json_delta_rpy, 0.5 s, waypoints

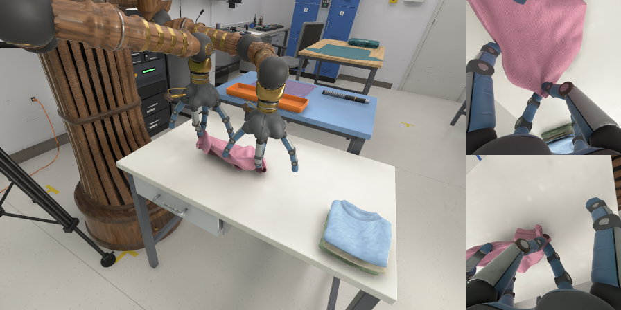R 541 18 805, 0 0 -100, -37 93 0, 0, tips 0 -8 180, 115 0 177, 0 11 180, -116 0 177. L 790 23 781, 1 0 -100, -34 94 -1, 0, tips 0 9 179, 115 0 177, 0 -10 180, -115 0 177. Base. Camera 1063 -553 1231, -45 69 -57, 81 58 6

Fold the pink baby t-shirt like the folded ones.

{"right": {"position": {"x": 2.7, "y": 11.2, "z": 40.7}, "rotation": {"roll": 0.0, "pitch": 0.1, "yaw": 0.0}, "thumb": {"thumb_x": 0.0, "thumb_y": 29.8, "thumb_z": -21.4}, "index": {"index_x": 0.1, "index_y": 0.0, "index_z": -0.1}, "middle": {"middle_x": 0.2, "middle_y": -39.9, "middle_z": -31.9}, "ring": {"ring_x": 0.2, "ring_y": 0.0, "ring_z": 0.1}}, "left": {"position": {"x": 8.2, "y": 22.7, "z": 65.1}, "rotation": {"roll": 0.0, "pitch": 0.1, "yaw": -0.5}, "thumb": {"thumb_x": 0.0, "thumb_y": -26.7, "thumb_z": -18.9}, "index": {"index_x": -0.1, "index_y": 0.0, "index_z": 0.1}, "middle": {"middle_x": 0.0, "middle_y": 39.9, "middle_z": -32.1}, "ring": {"ring_x": -0.1, "ring_y": 0.0, "ring_z": -0.1}}}
